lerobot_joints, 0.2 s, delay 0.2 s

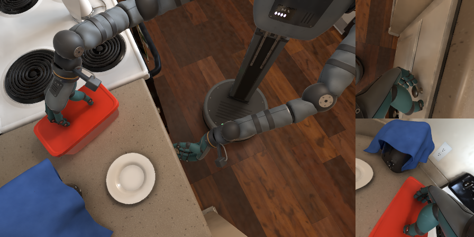R joints 60 55 -27 59 46 -74 12, 552 -498 274, 2 0 -100, 91 -41 1, 75, tips 15 2 125, 21 92 126, 4 92 125, -12 93 122, -27 93 108. L joints 53 -5 -82 48 55 -30 148, 524 -198 78, 26 -94 -22, -30 -30 91, 46, tips 15 -16 124, 21 -77 126, 4 -77 125, -12 -78 122, -27 -80 109. Torso joints 749. Camera 642 -108 845, -29 -17 -94, -37 93 -5
{"right_j1.pos": 60.4, "right_j2.pos": 54.8, "right_j3.pos": -27.2, "right_j4.pos": 59.2, "right_j5.pos": 46.4, "right_j6.pos": -73.8, "right_j7.pos": 12.3, "right_grip.pos": 78, "right_thumb_x.pos": 14.9, "right_thumb_y.pos": 1.9, "right_thumb_z.pos": 124.6, "right_index_x.pos": 21.0, "right_index_y.pos": 92.0, "right_index_z.pos": 125.7, "right_middle_x.pos": 4.0, "right_middle_y.pos": 91.9, "right_middle_z.pos": 125.3, "right_ring_x.pos": -12.5, "right_ring_y.pos": 92.5, "right_ring_z.pos": 121.7, "right_little_x.pos": -27.3, "right_little_y.pos": 93.4, "right_little_z.pos": 107.6, "left_j1.pos": 53.0, "left_j2.pos": -4.7, "left_j3.pos": -82.0, "left_j4.pos": 48.3, "left_j5.pos": 54.9, "left_j6.pos": -30.0, "left_j7.pos": 148.3, "left_grip.pos": 48, "left_thumb_x.pos": 15.2, "left_thumb_y.pos": -16.4, "left_thumb_z.pos": 124.3, "left_index_x.pos": 20.9, "left_index_y.pos": -77.0, "left_index_z.pos": 125.6, "left_middle_x.pos": 4.2, "left_middle_y.pos": -77.5, "left_middle_z.pos": 125.4, "left_ring_x.pos": -12.4, "left_ring_y.pos": -78.2, "left_ring_z.pos": 121.7, "left_little_x.pos": -27.4, "left_little_y.pos": -79.7, "left_little_z.pos": 109.0, "t1.pos": 748.7}

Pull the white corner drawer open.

{"right_j1.pos": 58.9, "right_j2.pos": 55.2, "right_j3.pos": -27.0, "right_j4.pos": 60.1, "right_j5.pos": 46.6, "right_j6.pos": -72.8, "right_j7.pos": 12.5, "right_grip.pos": 78, "right_thumb_x.pos": 15.1, "right_thumb_y.pos": 1.5, "right_thumb_z.pos": 125.0, "right_index_x.pos": 21.0, "right_index_y.pos": 92.2, "right_index_z.pos": 125.6, "right_middle_x.pos": 4.0, "right_middle_y.pos": 92.2, "right_middle_z.pos": 125.3, "right_ring_x.pos": -12.5, "right_ring_y.pos": 92.7, "right_ring_z.pos": 121.7, "right_little_x.pos": -27.1, "right_little_y.pos": 93.5, "right_little_z.pos": 107.8, "left_j1.pos": 53.0, "left_j2.pos": -4.8, "left_j3.pos": -82.0, "left_j4.pos": 48.3, "left_j5.pos": 54.8, "left_j6.pos": -30.1, "left_j7.pos": 148.3, "left_grip.pos": 35, "left_thumb_x.pos": 15.2, "left_thumb_y.pos": -22.6, "left_thumb_z.pos": 124.4, "left_index_x.pos": 20.9, "left_index_y.pos": -68.6, "left_index_z.pos": 125.6, "left_middle_x.pos": 4.2, "left_middle_y.pos": -70.0, "left_middle_z.pos": 125.4, "left_ring_x.pos": -12.4, "left_ring_y.pos": -70.8, "left_ring_z.pos": 121.7, "left_little_x.pos": -27.5, "left_little_y.pos": -72.2, "left_little_z.pos": 109.1, "t1.pos": 748.3}
